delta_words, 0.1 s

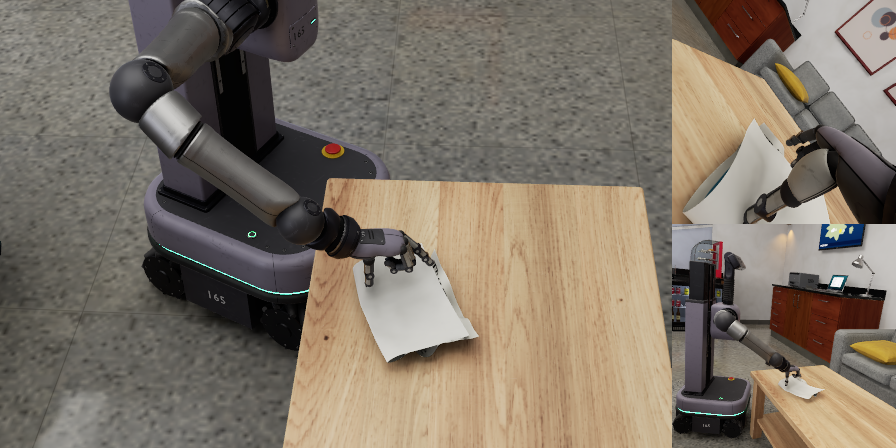R 41 1220 1244, 30 95 4, 95 -30 10, 61, tips 13 -11 103, 12 89 104, 6 36 62, -8 34 55. Camera 1699, -3 67 74, 100 5 0

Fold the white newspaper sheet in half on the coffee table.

R right 6 down 16 away 2 tipaway 0t500500500i500500500m500500500r500500500
